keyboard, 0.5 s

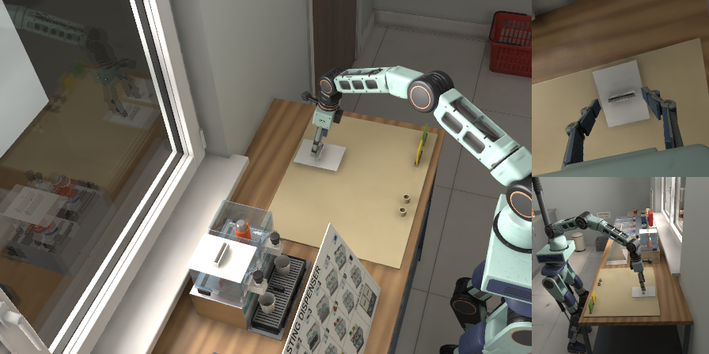R 53 1503 1459, -16 98 6, 35 0 94, 90. Base. Camera 1583, -6 75 66, 100 8 0

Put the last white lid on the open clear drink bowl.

> d1 f35
